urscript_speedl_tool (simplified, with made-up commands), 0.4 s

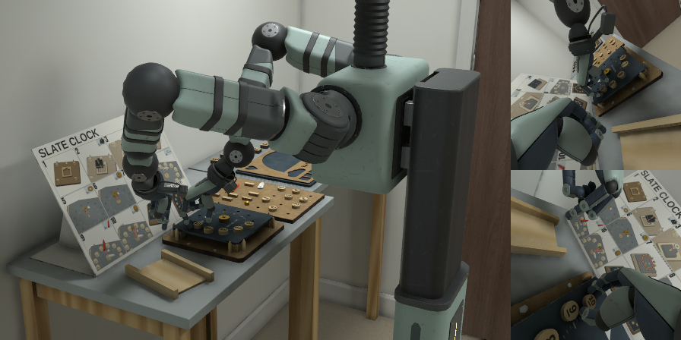R -133 692 1555, 0 100 0, -98 0 18, 22, tips 13 22 104, 20 56 105, 5 57 105, -9 35 49. L -198 645 1436, -1 100 0, -15 0 -99, 0, tips 18 -37 67, 14 -41 105, 5 -36 62, -8 -34 55. Base. Camera 741, 0 34 94, 100 0 0

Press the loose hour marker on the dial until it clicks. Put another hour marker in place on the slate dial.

right: speedl(in_tool([-0.005, -0.007, -0.058, 0.00, 0.00, -0.04]), a=5)
right: rq_move(164)
right: set_thumb([0.000, -0.008, 0.000])
right: set_index([0.000, 0.007, 0.000])
right: set_middle([0.000, 0.006, 0.000])
right: set_ring([0.000, -0.003, 0.010])
left: speedl(in_tool([0.013, -0.040, 0.000, 0.00, 0.00, 0.00]), a=5)
left: rq_move(255)
left: set_thumb([0.000, 0.000, 0.000])
left: set_index([0.000, 0.000, 0.000])
left: set_middle([0.000, 0.000, 0.000])
left: set_ring([0.000, 0.000, 0.000])
set_base([0.000, 0.000, 0.000])
